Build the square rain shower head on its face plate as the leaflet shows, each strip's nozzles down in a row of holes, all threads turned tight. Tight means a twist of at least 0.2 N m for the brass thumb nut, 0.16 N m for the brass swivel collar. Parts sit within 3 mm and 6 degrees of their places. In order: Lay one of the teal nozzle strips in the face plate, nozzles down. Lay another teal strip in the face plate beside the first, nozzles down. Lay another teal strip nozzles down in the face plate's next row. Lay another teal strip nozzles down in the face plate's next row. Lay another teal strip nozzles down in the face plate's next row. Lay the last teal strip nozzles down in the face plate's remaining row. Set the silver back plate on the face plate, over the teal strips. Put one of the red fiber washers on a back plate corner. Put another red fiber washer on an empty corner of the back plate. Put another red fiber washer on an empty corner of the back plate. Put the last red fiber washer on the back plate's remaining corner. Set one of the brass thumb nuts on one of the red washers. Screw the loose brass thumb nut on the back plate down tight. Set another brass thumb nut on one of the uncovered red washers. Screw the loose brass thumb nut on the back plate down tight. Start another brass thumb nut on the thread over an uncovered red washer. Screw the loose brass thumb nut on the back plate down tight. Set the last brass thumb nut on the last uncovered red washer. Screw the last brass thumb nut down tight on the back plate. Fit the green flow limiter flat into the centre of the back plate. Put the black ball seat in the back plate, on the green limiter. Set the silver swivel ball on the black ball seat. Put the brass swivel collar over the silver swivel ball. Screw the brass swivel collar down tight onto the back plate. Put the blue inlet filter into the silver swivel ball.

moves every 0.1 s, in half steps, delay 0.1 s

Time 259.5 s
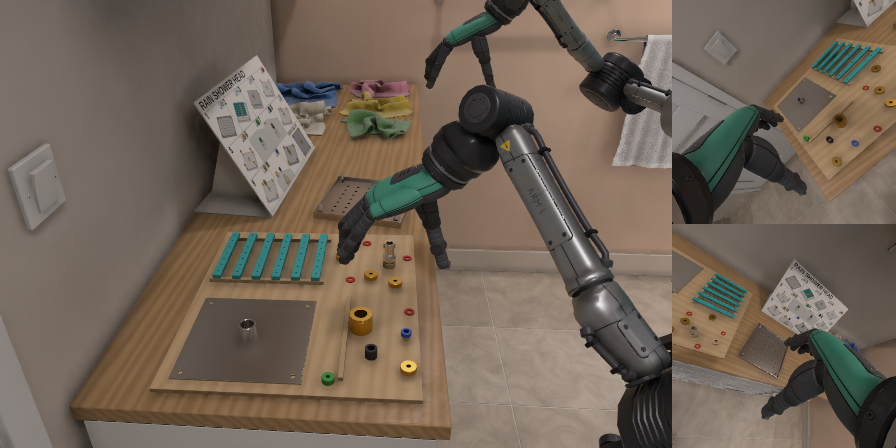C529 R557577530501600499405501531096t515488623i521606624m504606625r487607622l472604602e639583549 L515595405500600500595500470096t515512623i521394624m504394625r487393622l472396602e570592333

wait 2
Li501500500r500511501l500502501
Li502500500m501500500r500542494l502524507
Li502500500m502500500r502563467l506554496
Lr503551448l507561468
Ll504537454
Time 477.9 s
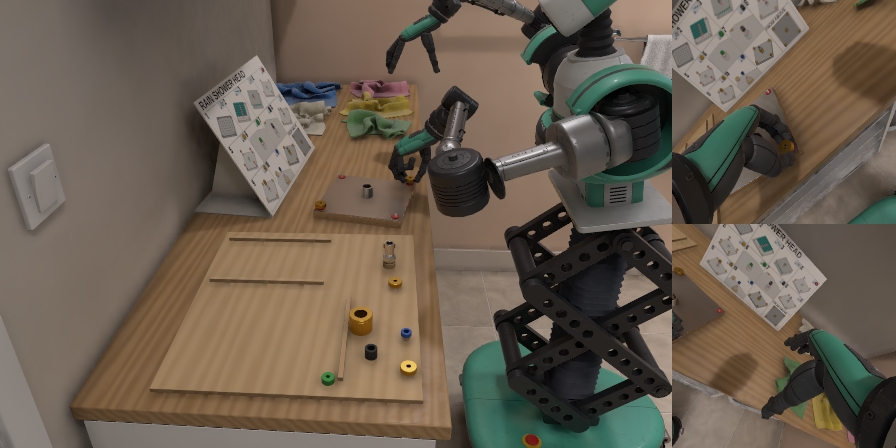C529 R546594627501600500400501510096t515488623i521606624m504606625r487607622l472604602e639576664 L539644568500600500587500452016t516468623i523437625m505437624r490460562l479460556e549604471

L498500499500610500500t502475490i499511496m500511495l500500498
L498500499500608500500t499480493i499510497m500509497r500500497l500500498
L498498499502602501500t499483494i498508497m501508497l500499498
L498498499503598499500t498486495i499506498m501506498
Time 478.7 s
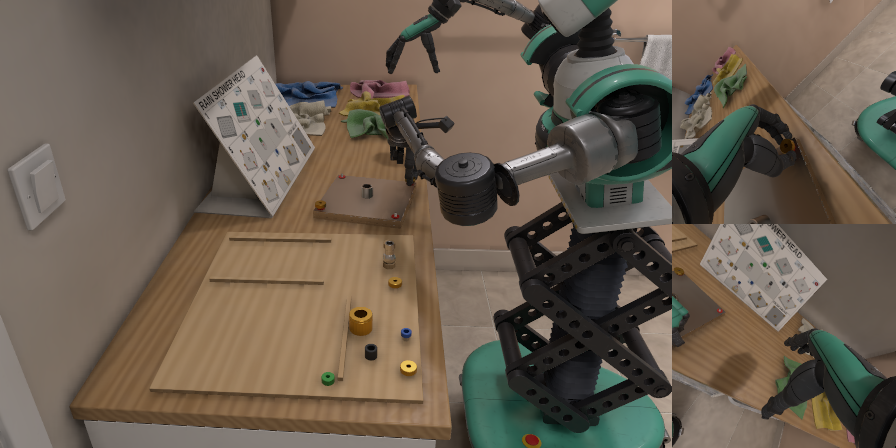C529 R546594628501600500400501510096t515488623i521606624m504606625r487607622l472604602e639576664 L538644568499600500465500406019t518470624i524436625m505436625r490460559l478460554e549603466

L503500499500426500500t499501500i500498500m500497500
L504500498500404500500m500498500e511512469
L502498501501400498500e514542492
L501500503501396498500m500501500
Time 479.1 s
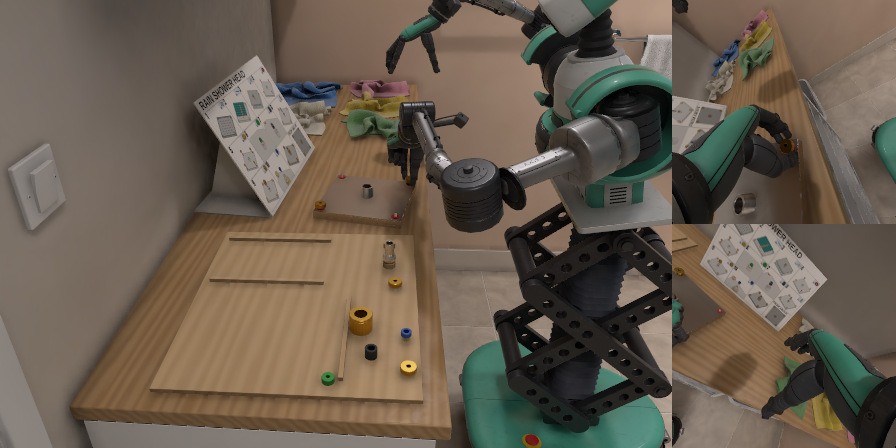C529 R546594627501600500400501510096t515488623i521606624m504606625r487607622l472604602e639576664 L538644567500600500528500404022t517471624i524434625m505434624r490460560l478460554e552606461

L499500502500392500500t500501500i500501500r500500501l500500501
L501498503500388500500
L501498503498388499500t498499501i500501501m501501501r500500506l501501505e487506583
L499500502497390501500t498497500i499500500m501500500
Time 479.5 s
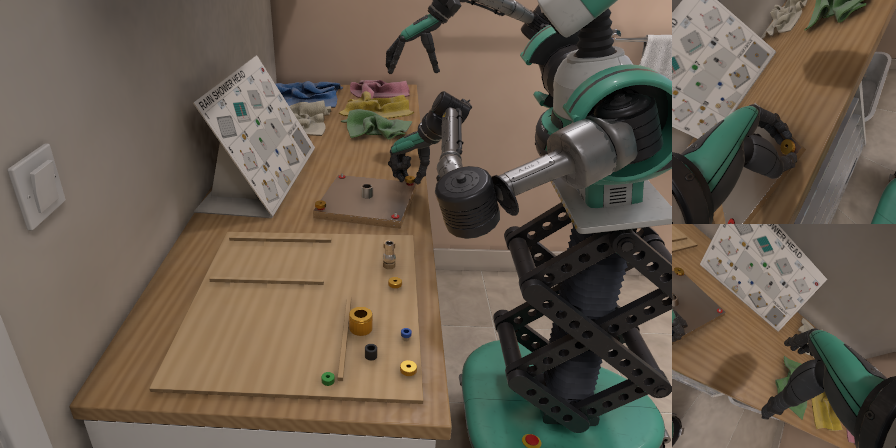C529 R546594627501600500400501510096t515488623i521606624m504606625r487607622l472604602e639576665 L538644568501600501589500455022t517472624i524435625m505435625r490460562l478461556e550610472

L500500500497404501500t500484495i499507498m501507497r500500502l501500502e494498592
L503502499497480501500t502472490i498512496m500512495r500500497l500499498
L500500500497564501500t503474490i499511496m499512495r500500497l501500497
L499498497497604501500r500500497l501500497e500474411
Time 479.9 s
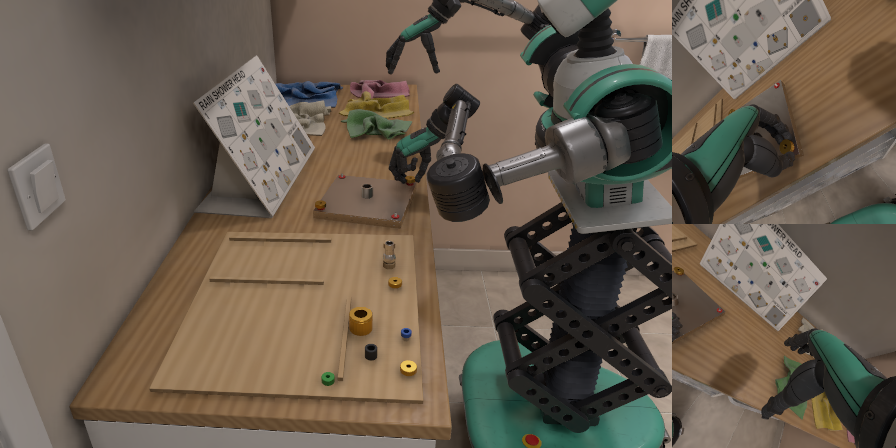C529 R546594628501600499400501510096t515488623i521606624m504606625r487607622l472604602e639576664 L538644568500600500595500470016t515469624i523438624m506437624r490460562l479460557e549608476

L499500497497610501500t503476491i499509497m500511496r500500497
L498500499500608500500t502478492m500510496l500500498
L500498500501608498500t501480493i498509498m500509497r500500497l500500498
L498498499501606498500t501481494i498508498l500500498
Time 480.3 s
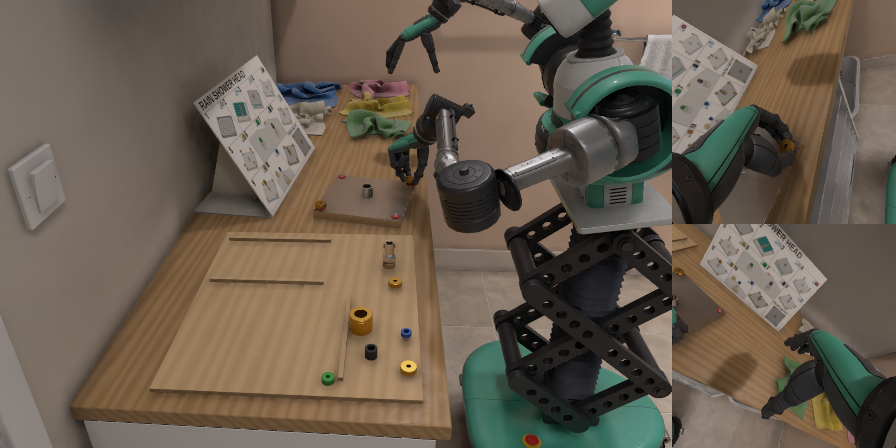C529 R546594627501600500400501510096t515488623i521606624m504606625r487607622l472604602e639576665 L538644568500600499544499410016t516468624i524437624m506437624r490460559l479461554e551604462

L498500499503602499500t500485495i499506498m500507497
L497500501503602499500t500493498i500503499m500503499
L497498501501602498500t499500500i501500500m500500499r500500501l500500501
L499498502501552498500t500501500i500499500m500499500
